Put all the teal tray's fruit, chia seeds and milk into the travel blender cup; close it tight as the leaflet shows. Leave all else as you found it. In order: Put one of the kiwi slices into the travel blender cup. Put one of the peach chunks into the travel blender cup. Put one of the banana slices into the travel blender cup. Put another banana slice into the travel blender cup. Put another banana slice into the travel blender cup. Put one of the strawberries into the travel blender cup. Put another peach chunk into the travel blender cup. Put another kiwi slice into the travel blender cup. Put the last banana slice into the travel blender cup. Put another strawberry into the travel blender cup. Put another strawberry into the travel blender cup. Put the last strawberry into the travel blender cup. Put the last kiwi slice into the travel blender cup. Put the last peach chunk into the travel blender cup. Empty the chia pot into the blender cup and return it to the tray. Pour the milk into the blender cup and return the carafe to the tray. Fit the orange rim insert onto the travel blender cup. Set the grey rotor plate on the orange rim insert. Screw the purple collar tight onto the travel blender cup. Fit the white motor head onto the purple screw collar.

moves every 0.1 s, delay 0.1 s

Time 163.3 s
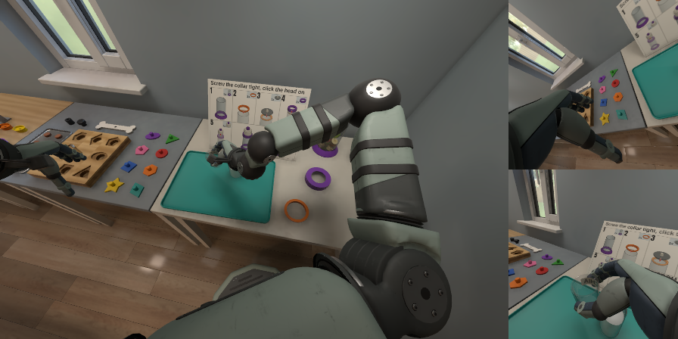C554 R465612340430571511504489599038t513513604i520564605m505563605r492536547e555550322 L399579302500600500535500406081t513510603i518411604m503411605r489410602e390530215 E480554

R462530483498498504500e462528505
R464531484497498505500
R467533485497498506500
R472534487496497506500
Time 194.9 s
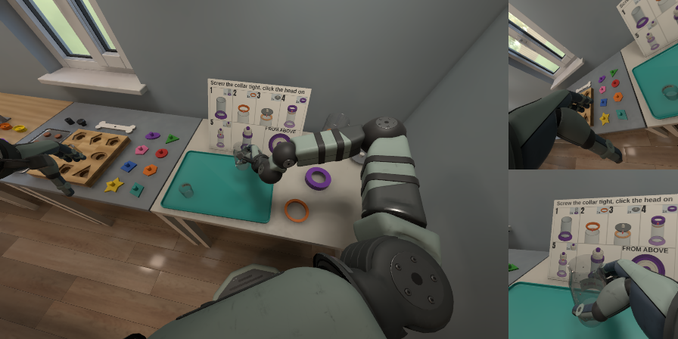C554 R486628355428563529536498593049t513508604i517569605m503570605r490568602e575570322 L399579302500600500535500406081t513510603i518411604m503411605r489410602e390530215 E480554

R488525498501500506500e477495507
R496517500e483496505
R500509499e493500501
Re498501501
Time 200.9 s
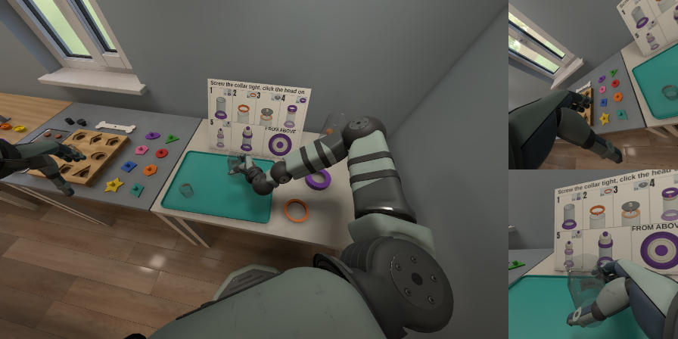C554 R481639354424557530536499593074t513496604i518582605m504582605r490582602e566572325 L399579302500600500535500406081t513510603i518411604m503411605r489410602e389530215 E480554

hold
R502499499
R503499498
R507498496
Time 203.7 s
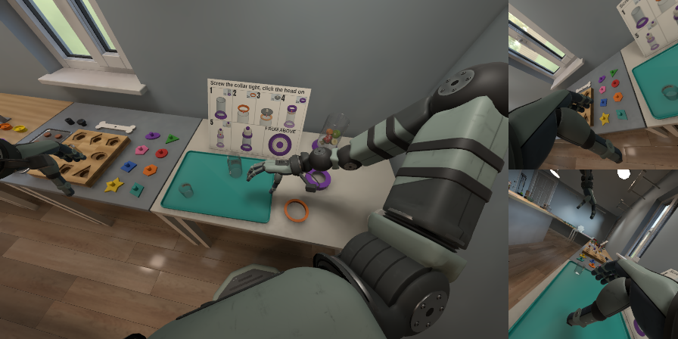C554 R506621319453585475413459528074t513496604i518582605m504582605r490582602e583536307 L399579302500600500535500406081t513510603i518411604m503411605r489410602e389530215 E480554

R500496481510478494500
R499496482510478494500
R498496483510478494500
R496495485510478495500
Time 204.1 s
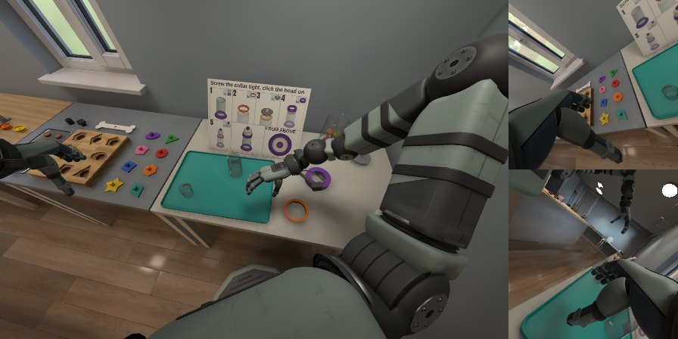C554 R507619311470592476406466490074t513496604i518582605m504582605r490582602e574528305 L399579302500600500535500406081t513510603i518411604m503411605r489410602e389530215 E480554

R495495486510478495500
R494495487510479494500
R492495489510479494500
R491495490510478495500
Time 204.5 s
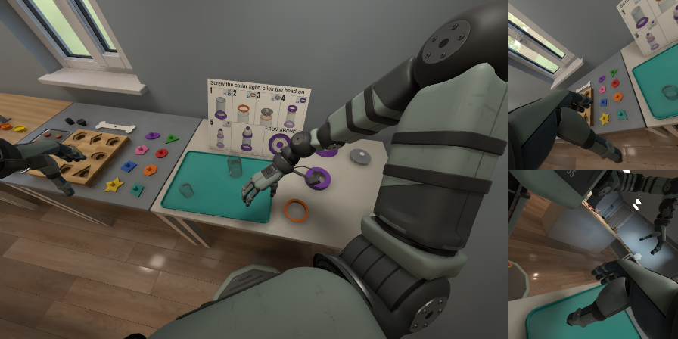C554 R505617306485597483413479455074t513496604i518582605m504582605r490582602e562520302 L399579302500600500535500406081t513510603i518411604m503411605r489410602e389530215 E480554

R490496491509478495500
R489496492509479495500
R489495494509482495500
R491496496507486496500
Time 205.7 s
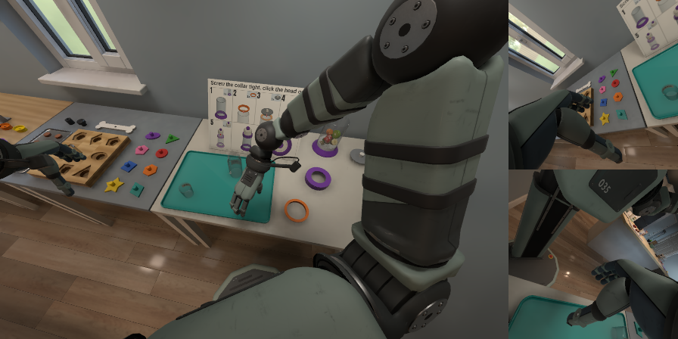C554 R498615303500600499441500419074t513496604i518582605m504582605r490582602e541513294 L399579302500600500535500406081t513510603i518411604m503411605r489410602e390530215 E480554

hold
hold
hold
R501500499
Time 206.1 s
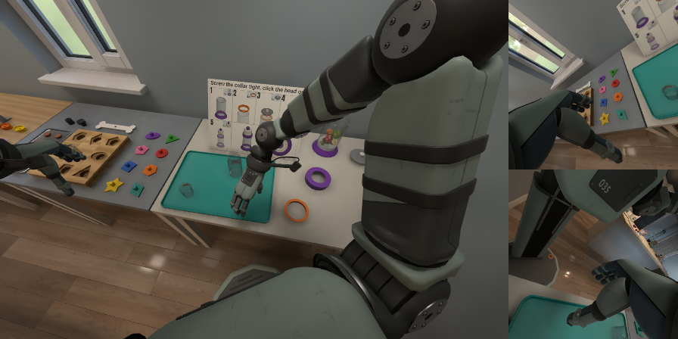C554 R498615303500600499441500419074t513496604i518582605m504582605r490582602e541513295 L399579302500600500535500406081t513510603i518411604m503411605r489410602e390530215 E480554

hold
B501500497
B503500489
B506501477
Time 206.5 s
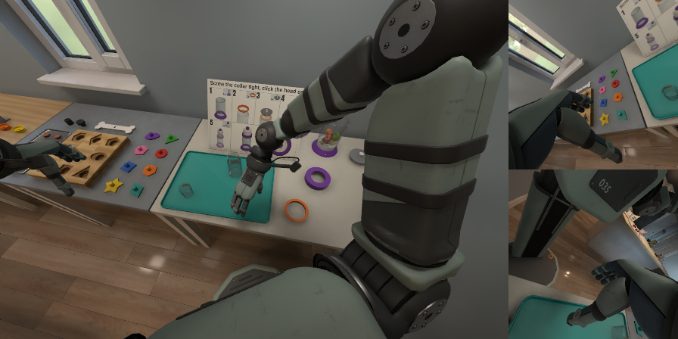C554 R498615303500600499441500419074t513496604i518582605m504582605r490582602e541513295 L399579302500600500535500406081t513510603i518411604m503411605r489410602e390530215 E480554

B510502464
B513502453
B516501444
B518501436
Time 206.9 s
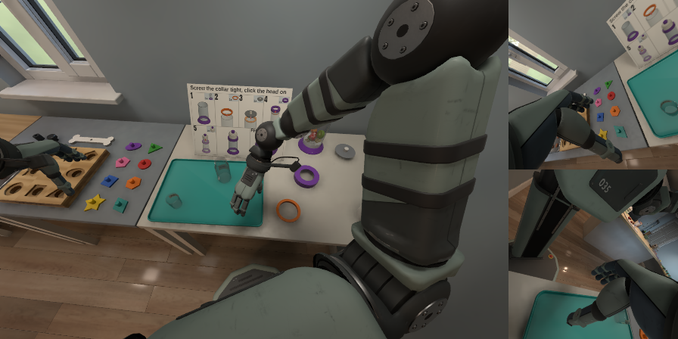C554 R498615303500600499441500419074t513496604i518582605m504582605r490582602e540513295 L399579302500600500535500406081t513510603i518411604m503411605r489410602e390530212 E480554

B519502431
B520502428
B521502426
B521502427
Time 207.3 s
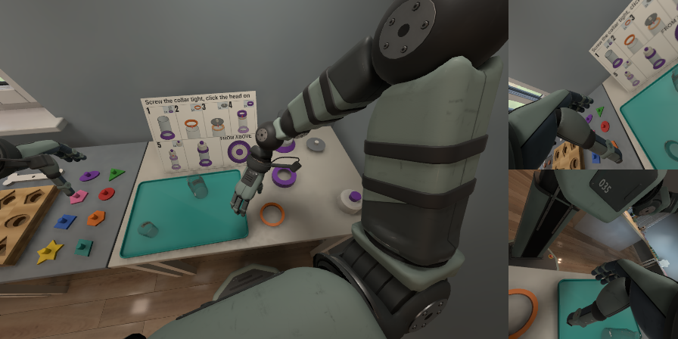C554 R498615303500600499441500419074t513496604i518582605m504582605r490582602e539513295 L399579302500600500535500406081t513510603i518411604m503411605r489410602e390530211 E480554

B520502429
B518502433
B516501440
B514501449
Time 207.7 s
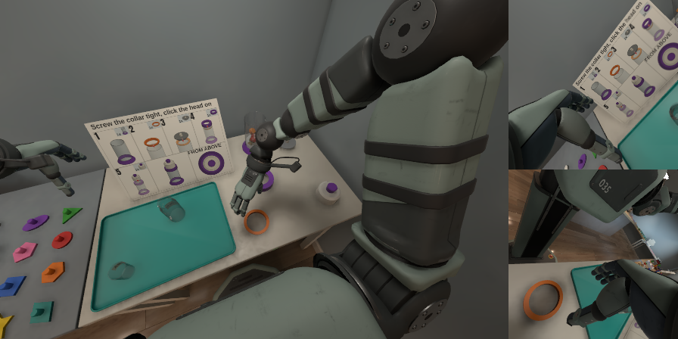C554 R498615302500600499441500419074t513496604i518582605m504582605r490582602e540513294 L399579301500600500535500406081t513510603i518411604m503411605r489410602e390530211 E480554

B512501458
B509501469
B505501482
hold
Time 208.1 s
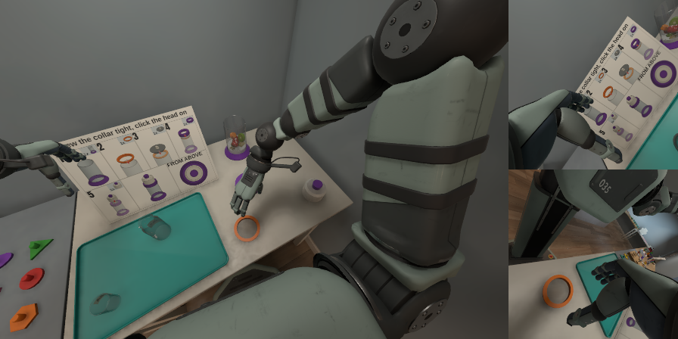C554 R498615302500600499441500419074t513496604i518582605m504582605r490582602e541513294 L399579301500600500535500406081t513510603i518411604m503411605r489410602e390530213 E480554

hold
hold
hold
hold
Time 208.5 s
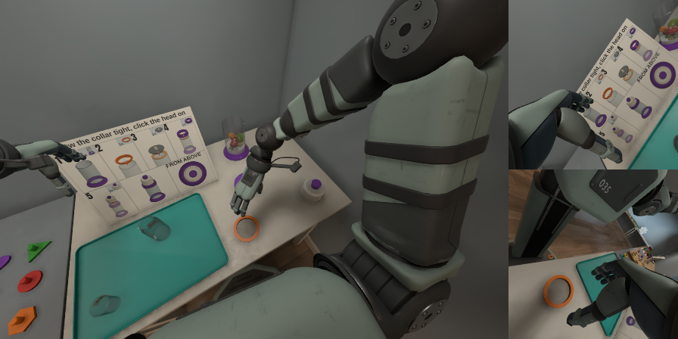C554 R498615303500600500441500419074t513496604i518582605m504582605r490582602e541513295 L399579302500600500535500406081t513510603i518411604m503411605r489410602e390530215 E480554

hold
hold
hold
hold
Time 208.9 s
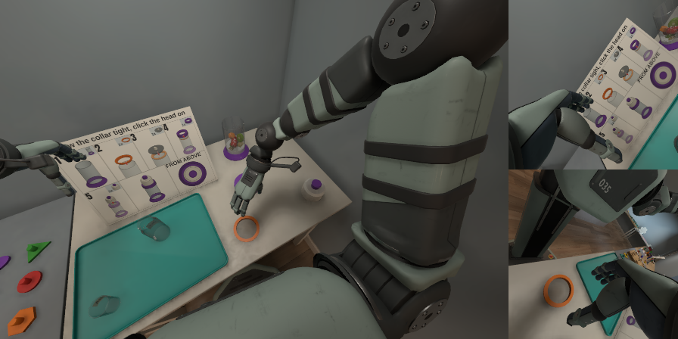C554 R498615303500600499441500419074t513496604i518582605m504582605r490582602e541513294 L399579302500600500535500406081t513510603i518411604m503411605r489410602e390530215 E480554

hold
hold
hold
hold
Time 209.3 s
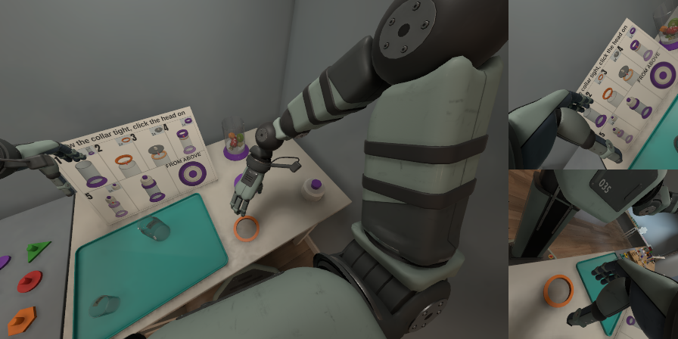C554 R498615303500600499441500419074t513496604i518582605m504582605r490582602e541513295 L399579302500600500535500406081t513510603i518411604m503411605r489410602e390530215 E480554

hold
hold
hold
hold
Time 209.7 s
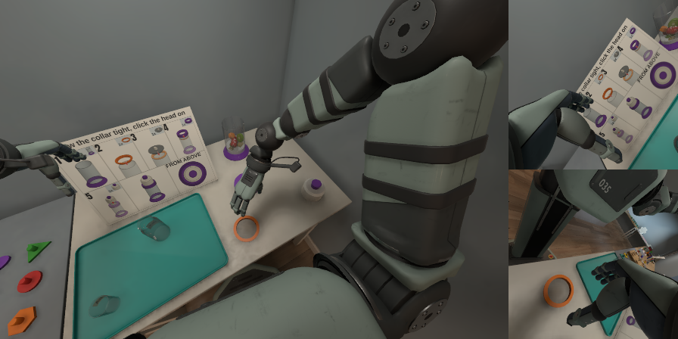C554 R498615303500600499441500419074t513496604i518582605m504582605r490582602e541513295 L399579302500600500535500406081t513510603i518411604m503411605r489410602e390530215 E480554

hold
hold
hold
hold
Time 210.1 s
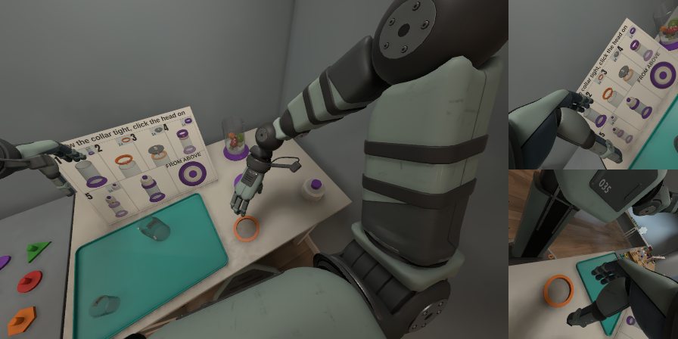C554 R498615303500600499441500419074t513496604i518582605m504582605r490582602e541513295 L399579302500600500535500406081t513510603i518411604m503411605r489410602e390530215 E480554

hold
hold
hold
hold
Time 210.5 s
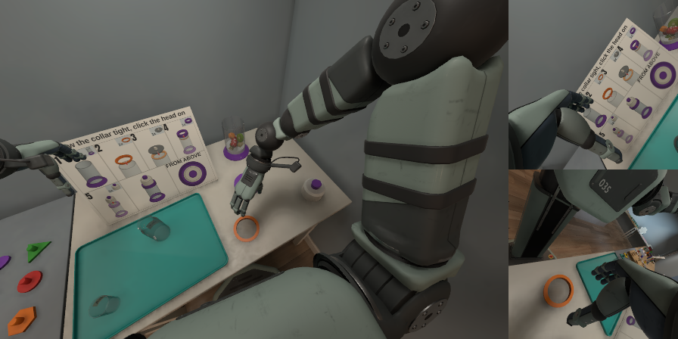C554 R498615303500600499441500419074t513496604i518582605m504582605r490582602e541513295 L399579302500600500535500406081t513510603i518411604m503411605r489410602e390530215 E480554

hold
hold
hold
hold
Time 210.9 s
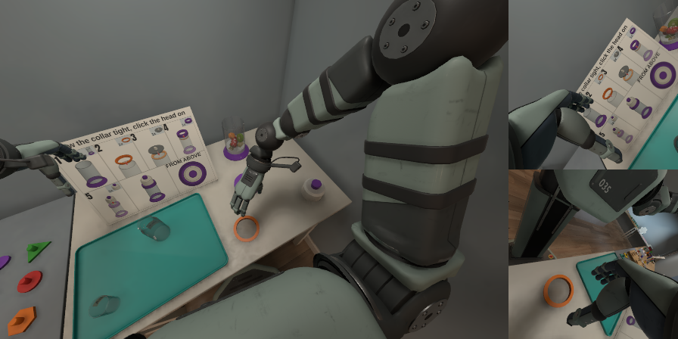C554 R498615303500600499441500419074t513496604i518582605m504582605r490582602e541513295 L399579302500600500535500406081t513510603i518411604m503411605r489410602e390530215 E480554

hold
hold
hold
hold
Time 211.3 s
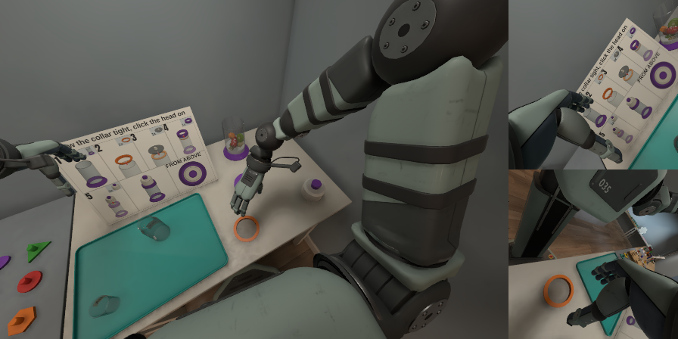C554 R498615303500600499441500419074t513496604i518582605m504582605r490582602e541513295 L399579302500600500535500406081t513510603i518411604m503411605r489410602e390530215 E480554

hold
hold
hold
hold
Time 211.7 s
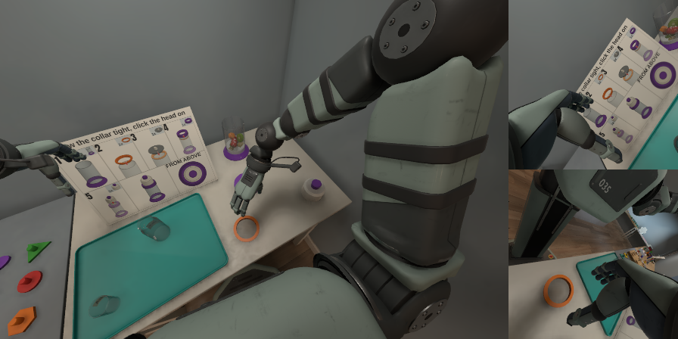C554 R498615303500600499441500419074t513496604i518582605m504582605r490582602e541513295 L399579302500600500535500406081t513510603i518411604m503411605r489410602e390530215 E480554

hold
hold
hold
hold
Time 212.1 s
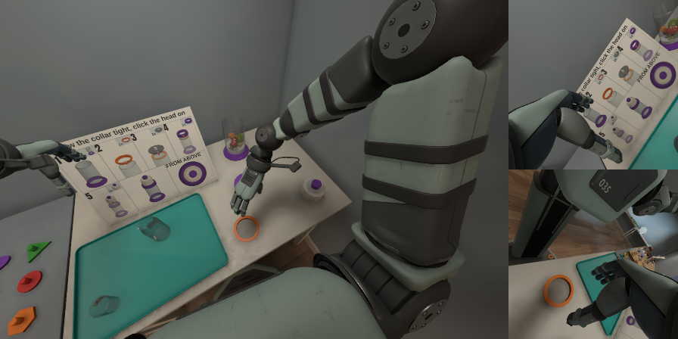C554 R498615303500600499441500419074t513496604i518582605m504582605r490582602e541513295 L399579302500600500535500406081t513510603i518411604m503411605r489410602e390530215 E480554

hold
hold
hold
hold
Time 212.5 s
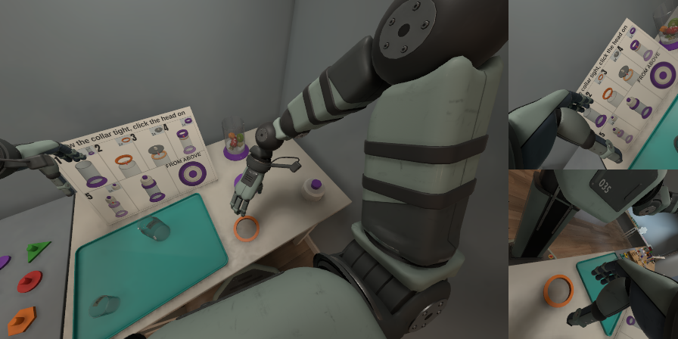C554 R498615303500600499441500419074t513496604i518582605m504582605r490582602e541513295 L399579302500600500535500406081t513510603i518411604m503411605r489410602e390530215 E480554

hold
hold
hold
hold
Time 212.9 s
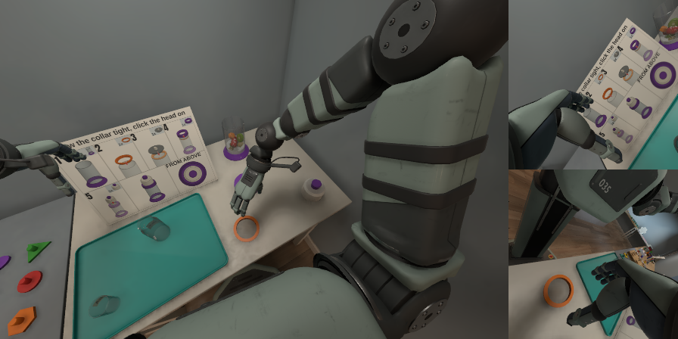C554 R498615303500600499441500419074t513496604i518582605m504582605r490582602e541513295 L399579302500600500535500406081t513510603i518411604m503411605r489410602e390530215 E480554

hold
hold
hold
hold
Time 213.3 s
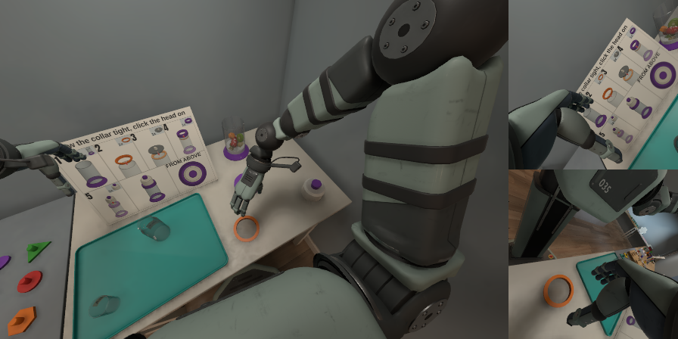C554 R498615303500600499441500419074t513496604i518582605m504582605r490582602e541513295 L399579302500600500535500406081t513510603i518411604m503411605r489410602e390530215 E480554

hold
hold
hold
hold
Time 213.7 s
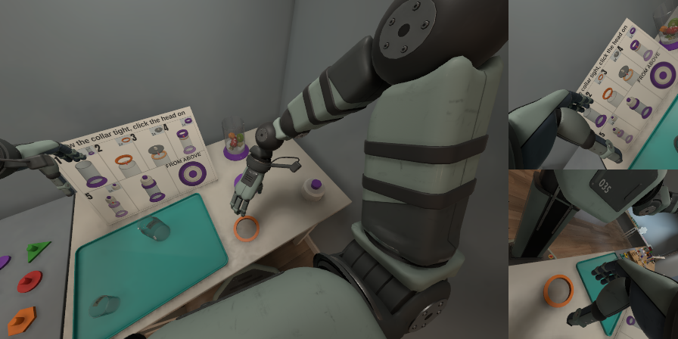C554 R498615303500600499441500419074t513496604i518582605m504582605r490582602e541513295 L399579302500600500535500406081t513510603i518411604m503411605r489410602e390530215 E480554

hold
hold
hold
hold
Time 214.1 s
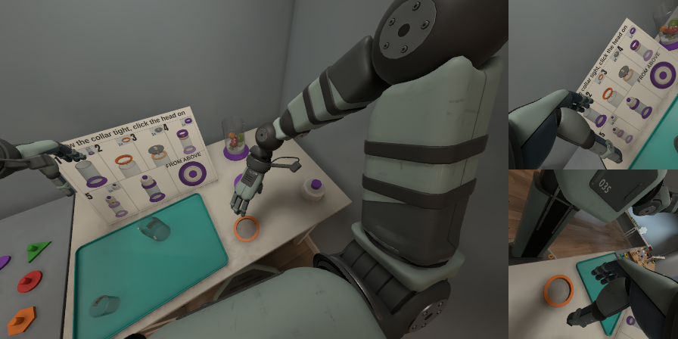C554 R498615303500600499441500419074t513496604i518582605m504582605r490582602e541513295 L399579302500600500535500406081t513510603i518411604m503411605r489410602e390530215 E480554

hold
hold
hold
hold
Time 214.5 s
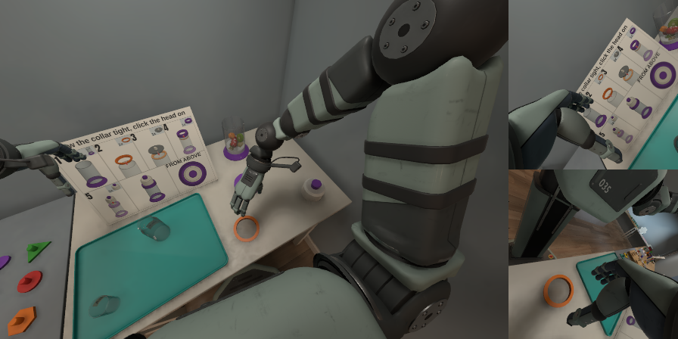C554 R498615303500600499441500419074t513496604i518582605m504582605r490582602e541513295 L399579302500600500535500406081t513510603i518411604m503411605r489410602e390530215 E480554

hold
hold
hold
hold
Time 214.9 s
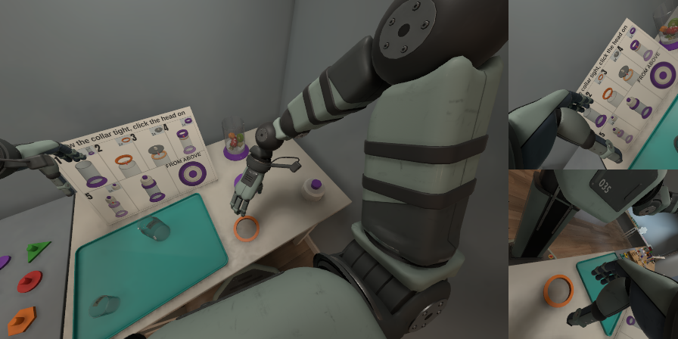C554 R498615303500600499441500419074t513496604i518582605m504582605r490582602e541513295 L399579302500600500535500406081t513510603i518411604m503411605r489410602e390530215 E480554

hold
hold
hold
hold
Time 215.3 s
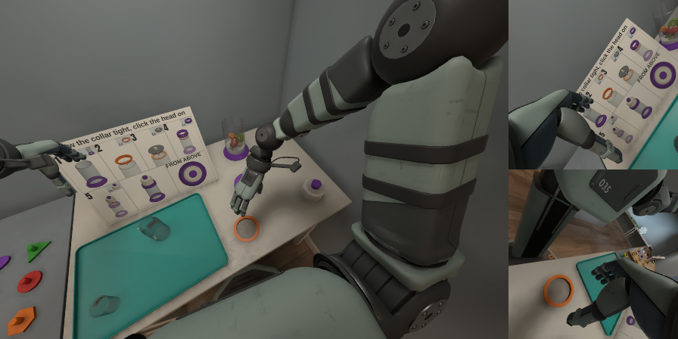C554 R498615303500600499441500419074t513496604i518582605m504582605r490582602e541513295 L399579302500600500535500406081t513510603i518411604m503411605r489410602e390530215 E480554

hold
hold
hold
hold
